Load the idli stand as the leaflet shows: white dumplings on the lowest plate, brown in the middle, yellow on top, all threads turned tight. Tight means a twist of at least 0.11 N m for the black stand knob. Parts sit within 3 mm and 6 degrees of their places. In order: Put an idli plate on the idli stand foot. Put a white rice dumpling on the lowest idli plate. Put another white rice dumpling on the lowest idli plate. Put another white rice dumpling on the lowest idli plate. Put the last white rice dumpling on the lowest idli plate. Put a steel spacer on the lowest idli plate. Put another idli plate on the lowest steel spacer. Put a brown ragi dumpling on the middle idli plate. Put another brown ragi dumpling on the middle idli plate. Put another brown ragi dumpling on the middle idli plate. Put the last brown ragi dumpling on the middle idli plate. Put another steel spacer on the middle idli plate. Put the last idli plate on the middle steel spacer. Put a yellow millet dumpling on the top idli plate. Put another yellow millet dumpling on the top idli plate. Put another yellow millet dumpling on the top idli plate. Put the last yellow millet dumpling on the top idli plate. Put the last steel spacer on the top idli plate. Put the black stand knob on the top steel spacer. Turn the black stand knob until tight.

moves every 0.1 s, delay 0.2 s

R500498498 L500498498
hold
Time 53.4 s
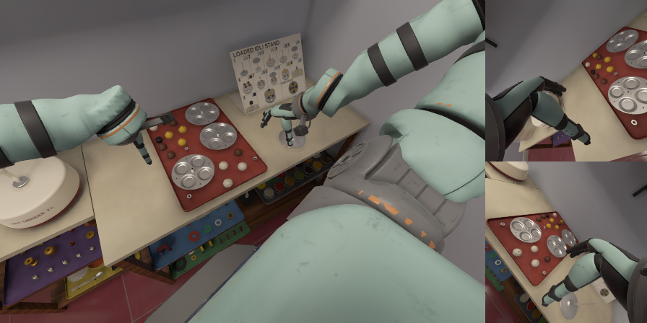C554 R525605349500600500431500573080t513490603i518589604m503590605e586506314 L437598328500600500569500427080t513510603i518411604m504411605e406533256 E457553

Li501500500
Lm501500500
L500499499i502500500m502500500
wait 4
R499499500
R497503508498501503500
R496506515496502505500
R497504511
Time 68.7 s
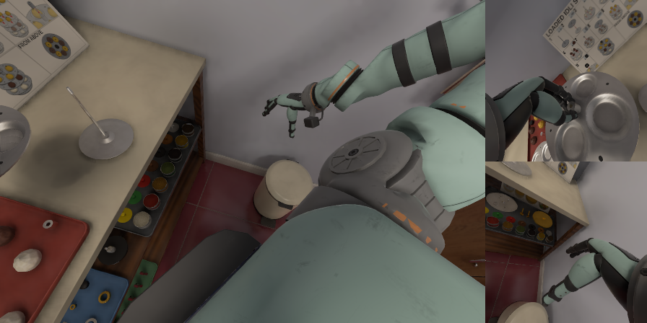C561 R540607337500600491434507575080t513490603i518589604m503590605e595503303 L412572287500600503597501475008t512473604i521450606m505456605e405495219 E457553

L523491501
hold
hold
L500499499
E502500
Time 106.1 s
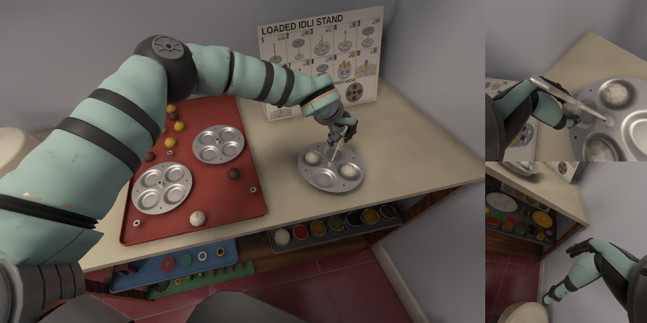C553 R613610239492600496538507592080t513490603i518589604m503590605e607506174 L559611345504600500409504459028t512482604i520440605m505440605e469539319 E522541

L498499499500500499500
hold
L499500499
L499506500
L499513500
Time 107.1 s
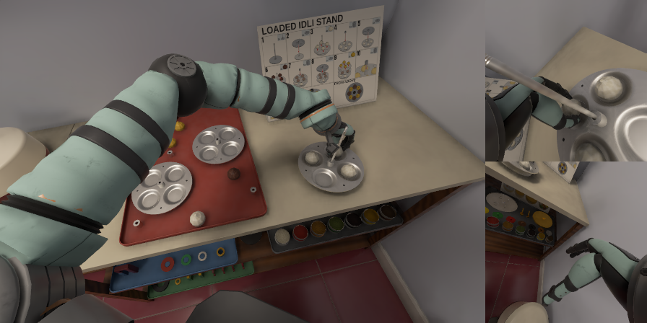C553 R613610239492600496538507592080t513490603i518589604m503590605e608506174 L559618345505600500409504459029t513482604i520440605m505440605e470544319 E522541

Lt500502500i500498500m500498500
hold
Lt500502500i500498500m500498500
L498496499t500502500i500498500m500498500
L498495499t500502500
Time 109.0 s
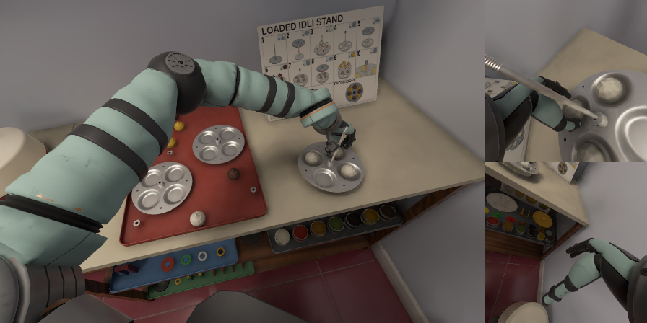C553 R613610239492600496538507592080t513490603i518589604m503590605e608506174 L559616345505600500409505459041t512488604i520434605m505434605e470542319 E522541

L487472507501492500500t501503500
L477476512501486501500
L471483514501482501500
L469489514502480501500
L467493513502478502500
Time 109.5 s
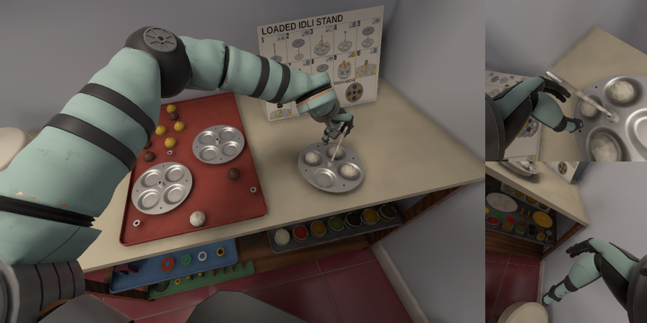C553 R613610239492600496538507592080t513490603i518589604m503590605e608506174 L552604350504600502416505446046t513490604i520431605m505431605e463530320 E522541

L466496511501477503500
L466497507501476503500
L466498503501476502500
L467499498501476503500
L468500494501475503500
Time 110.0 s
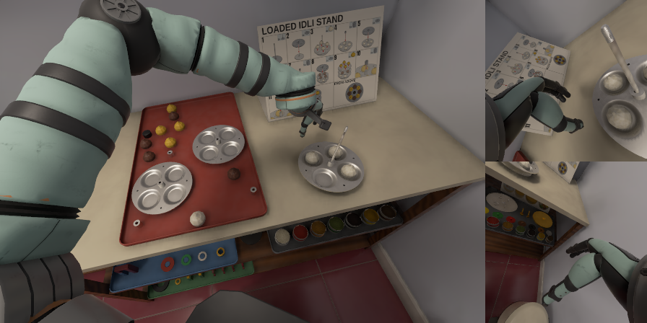C553 R614610239492600496538507592080t513490603i518589604m503590605e608506174 L534602356499600506446504416047t513491604i520431605m505431605e457522319 E522541

L469501489501475503500
L470502484500476504500
L471503479500476504500
L472503476500475503500
L472503473499475503500
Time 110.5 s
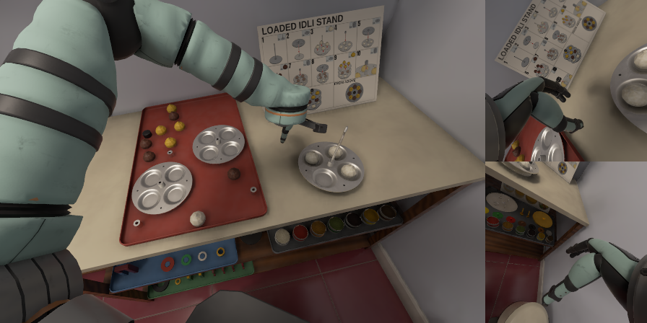C553 R614610239492600496538507592080t513490603i518589604m503590605e608506174 L517603350493600505489504401047t513491604i520431605m505431605e457516317 E522541

L471503471498475504500
L471503469498475504500
L472503468498476503500
L471503468498476503500
L471503468498475503500
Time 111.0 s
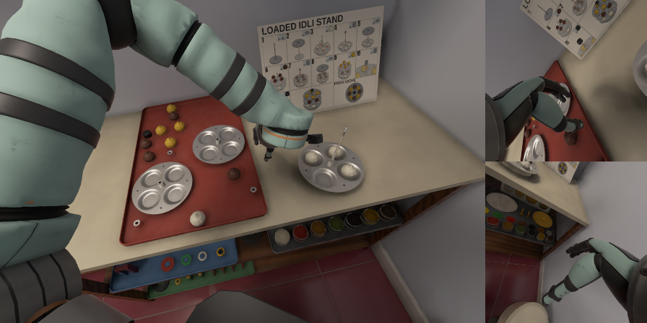C553 R614610239492600496538507592080t513490603i518589604m503590605e608506174 L502605335487599499536504407047t513491604i520431605m505431605e459514315 E522541

L470503468497475503500
L468502468497476503500
L467502469497476503500
L466502471497475502500
L466502473497475502500
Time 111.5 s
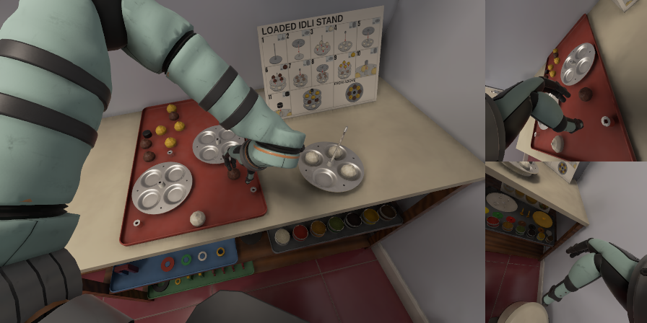C553 R614610239492600496538507592080t513490603i518589604m503590605e608506174 L486607318486599490573504432047t513491604i520431605m505431605e454515317 E522541

L465502473496475502500
L465504475496476501500
L466507477496478501500
L472513482497482501500
L480516487498487501500
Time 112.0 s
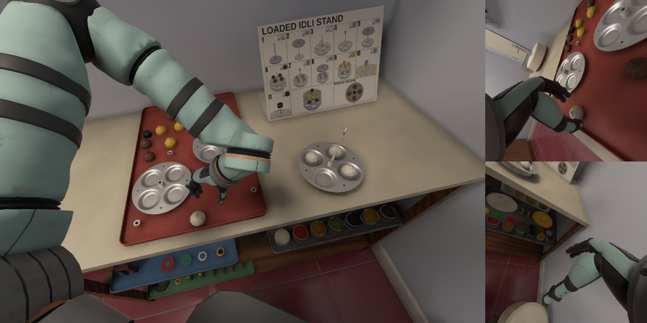C553 R614610239492600496538507592080t513490603i518589604m503590605e608506174 L468609304491598480596503472047t513491604i520431605m505431605e438521319 E522541

L489511493
L496503497499498500500
hold
hold
hold
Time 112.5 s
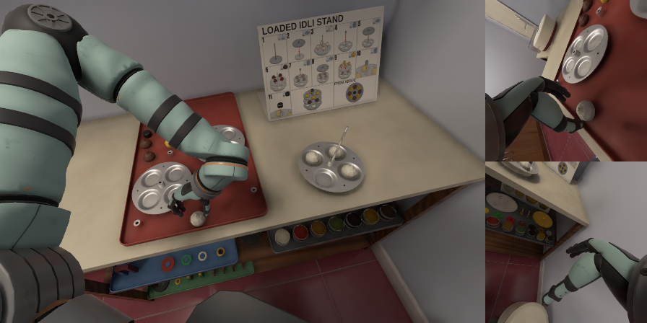C553 R614610239492600496538507592080t513490603i518589604m503590605e608506174 L461614299494597477599503488047t513491604i520431605m505431605e433526320 E522541

hold
L500499500
L500500501
hold
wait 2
L499509499
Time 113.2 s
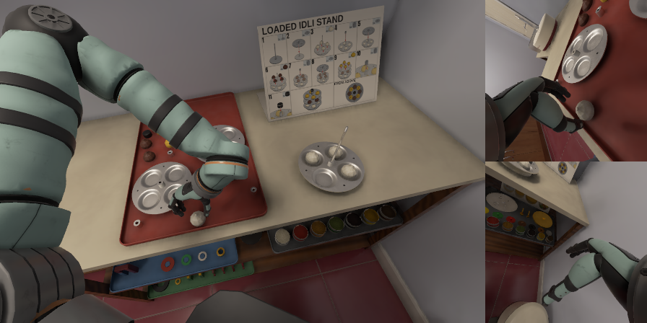C553 R614610239492600496538507592080t513490603i518589604m503590605e608506174 L461615300494597477599503487047t513491604i520431605m505431605e434526320 E522541

L500519499t500496500i500503500m500503500
L500519499t500491500i500508500m500509500
L499514499t500487500i500512500m500512500
L499507499t500489500i500512500m500512500
Lt500500499i500501500m500501500
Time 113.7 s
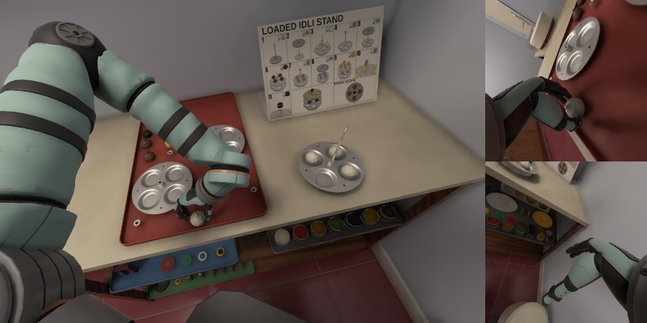C553 R614610239492600496538507592080t513490603i518589604m503590605e608506174 L461622299494597476599503487034t513484605i520437606m505438606e436532322 E522541

Lt501496499i499501499m500502498
Lt501493498i499501499
Lt501491499i499503499m500504499
hold
Li500504499
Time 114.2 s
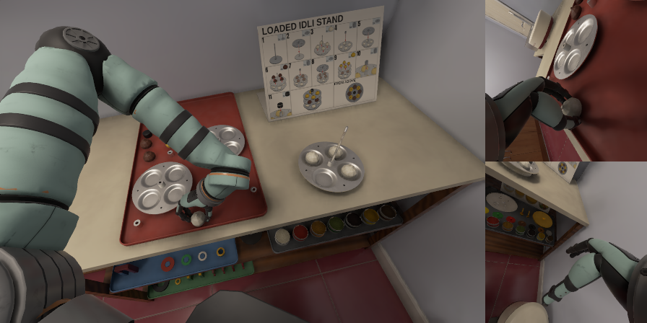C553 R614610239492600496538507592080t513490603i518589604m503590605e608506174 L461623299494597477599503487032t513483604i520439605m505439605e436533322 E522541

Lt500494499m500504499
hold
hold
L499488500
L500477500500501500500
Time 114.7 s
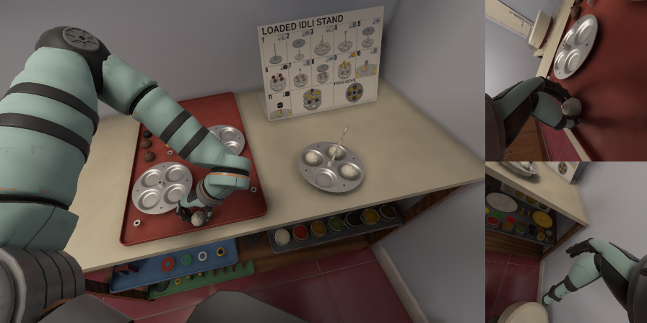C553 R614610239492600496538507592080t513490603i518589604m503590605e608506174 L461623299494597477599503487030t513483604i520440605m505440605e436533322 E522541

L507473503500507500500
L515473507500514500500
L522479510500520500500
L527486512500523500500
L528491512500524500500
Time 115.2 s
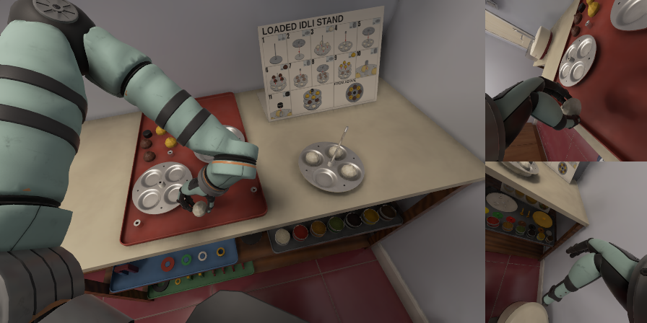C553 R614610239492600496538507592080t513490603i518589604m503590605e608506174 L467611303490597478595503468030t513482604i520440605m505440605e441521320 E522541

L527493510501524500500
L527493508501525500500
L527494507500525500500
L527496506500524499500t501494499
L527496505500524499500
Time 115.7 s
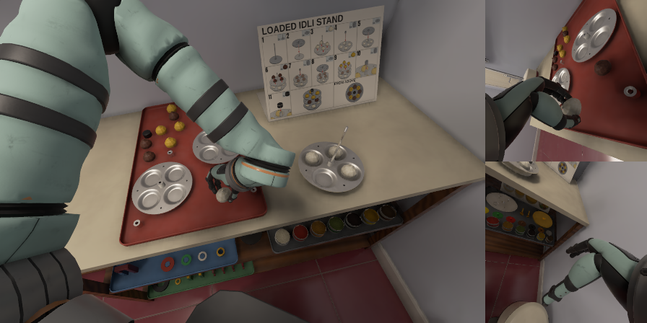C553 R614610239492600496538507592080t513490603i518589604m503590605e608506174 L483607309480597485570503429029t513482604i520440605m505440605e458515316 E522541

L528496503500524499500
L528497502500524499500
L527497501500524499500
L527497500500524499500
L527497500501524499500
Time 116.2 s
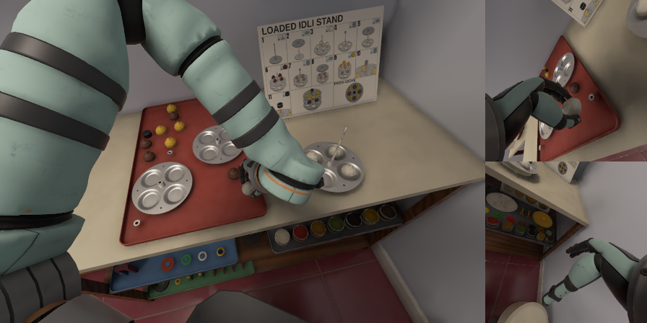C553 R614610239492600496538507592080t513490603i518589604m503590605e608506174 L499606311476597495531503405029t514482604i520440605m505440605e468511312 E522541

L527497500501525499500
L527497500500525499500
L527497501500524499500
L526497503500524499500
L525497504500524499500
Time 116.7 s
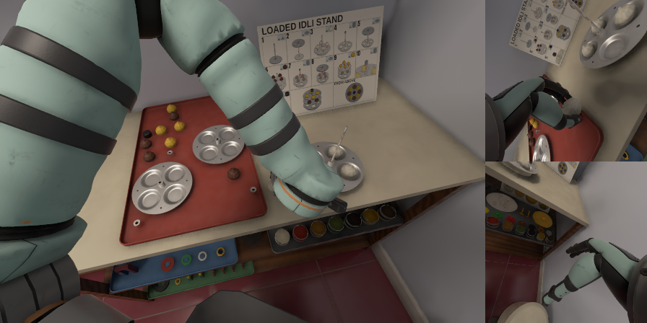C553 R614610239492600496538507592080t513490603i518589604m503590605e608506174 L514605312477597507484503401029t514482604i520440605m505440605e474509308 E522541

L525496505500524499500e495503504
L524496506500524499500
L523497508499524499500
L524496509499525499500
L523497510500525499500t499494499i500503500m500504499
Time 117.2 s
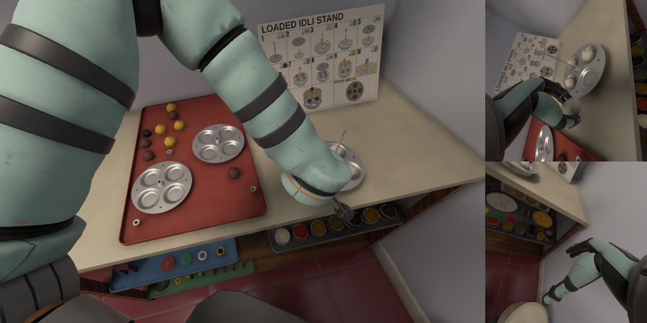C553 R613609239492600496538507592080t513490603i518589604m503590605e607505174 L529603315482597516442503419029t514482604i520440605m505440605e472509309 E522541

L523498511500524499500
L522501512500523499500
L520505512500522499500
L515514510499518499500
L510519507499512499500
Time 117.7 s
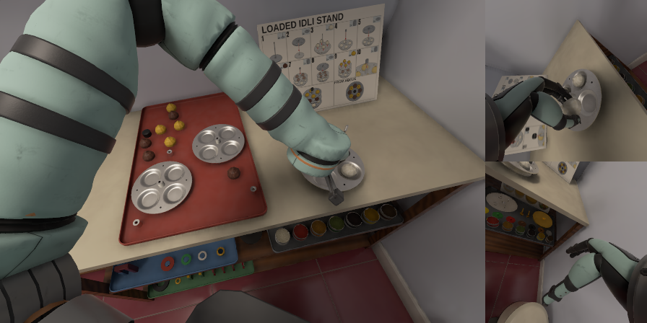C553 R613609239492600496538507592080t513490603i518589604m503590605e607506174 L542604321490597523412502453029t513482604i520440605m505441605e470514312 E522541

L504513504500506499500
hold
Lt500495500i500502500m500503499
Lt500496500i500501500m500502499
hold
